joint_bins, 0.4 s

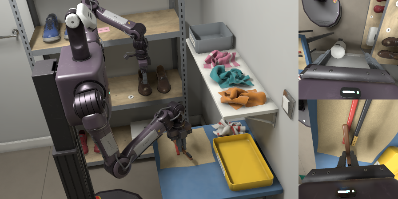R joints 9 9 -34 105 7 -109 97, 437 -96 56, 7 -17 -98, 94 34 1, 13. L joints 7 114 -21 129 -65 10 125, 320 400 180, 0 0 -100, 0 100 0, 110. Torso joints 763. Base. Camera 240 -1318 1207, 4 82 -57, 99 -12 -9

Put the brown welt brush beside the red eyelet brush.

149 106 102 98 152 122 182 22 128 128 128 128 128 128 128 255 128 128 128 128
